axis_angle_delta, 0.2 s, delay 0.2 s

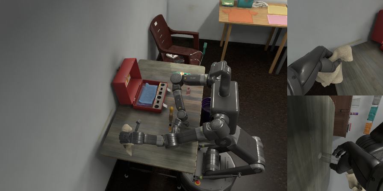R 369 184 791, 71 35 -61, -42 91 2, 26, tips 16 26 124, 22 68 126, 4 67 125, -13 58 120, -27 62 109. L 618 312 954, 1 -46 -89, -100 1 -2, 0, tips 34 -51 118, 18 -62 126, 5 -50 122, -12 -50 122, -27 -53 109. Base. Camera 248 1167 2257, 19 -68 -71, -97 -23 -4

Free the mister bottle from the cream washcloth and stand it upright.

right position: 0.0 0.0 0.0; gripper: 1.2; thumb: 0.4 3.5 -1.4; index: -0.2 -2.3 -0.8; middle: 0.1 -1.1 -0.4; ring: 0.0 0.0 0.0; little: 0.0 0.0 0.0
left position: 1.6 -0.4 2.9; rotation: 0.29 -0.91 -0.31 12.1; thumb: -1.2 -2.6 -1.7; index: 0.2 2.8 -1.2; middle: -0.1 0.5 -0.3; ring: 0.0 0.0 0.0; little: 0.0 0.0 0.0
